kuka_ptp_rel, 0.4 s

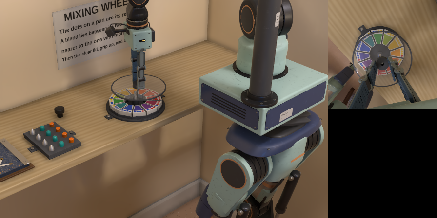R joints 21 40 49 125 -53 38 -4, 401 130 95, 1 -1 -100, 94 -35 1, 33. Torso joints 422. Base. Camera -773 1053 861, 65 -57 -51, -66 -75 1

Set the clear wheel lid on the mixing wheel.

PTP_REL {A1 -2.22, A2 0.71, A3 -0.45, A4 -0.84, A5 -0.14, A6 0.12, A7 1.62}
GRIP(23.5)
